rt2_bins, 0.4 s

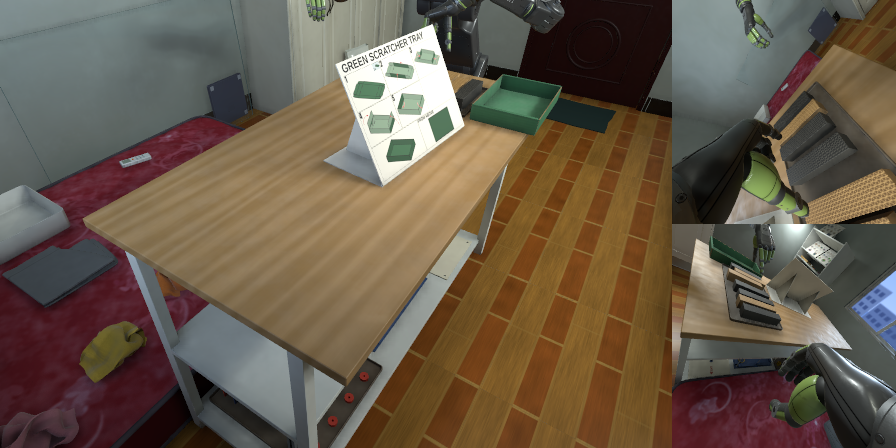R 378 -398 926, 10 13 -99, 69 70 16, 36, tips 15 21 124, 21 72 125, 4 72 125, -12 73 122, -27 74 109. L 508 116 931, 31 -1 -95, 0 100 -1, 68, tips 15 10 124, 16 -103 124, 6 -44 74, -10 -40 66, -21 -39 59. Base. Camera 1966 592 1384, -67 -39 -63, -50 87 0

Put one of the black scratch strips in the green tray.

0 128 128 128 128 128 128 159 128 128 128 128 128 128 128 128 128 128 128 128 128 128 128 134 122 111 128 128 123 156 128 119 128 128 138 128 128 128 128 128 128 128 128 128 128 128 128 128
